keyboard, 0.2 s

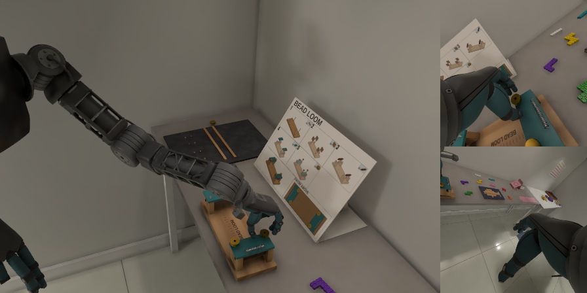R -366 568 433, 0 100 0, 85 0 -52, 96, tips 15 -12 123, 24 105 124, 6 106 125, -10 40 66. L 124 769 720, 2 100 -1, -94 2 -34, 43, tips 15 -18 124, 24 -76 125, 6 -75 125, -10 -40 66. Base. Camera 866, 0 56 83, 100 0 0

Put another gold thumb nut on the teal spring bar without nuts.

L> r14 w2
